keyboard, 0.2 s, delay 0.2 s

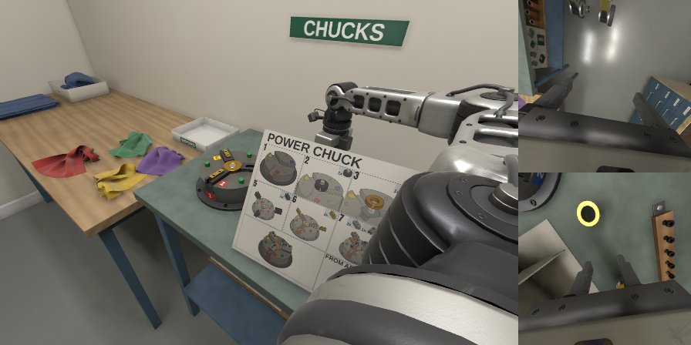R 194 390 554, -2 100 -6, 71 6 70, 45. L -366 53 -45, 0 100 0, -61 0 -80, 110. Base. Head -53 36. Camera 1359, 0 58 81, 100 0 0

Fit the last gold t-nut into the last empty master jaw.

B -52 0 0.2
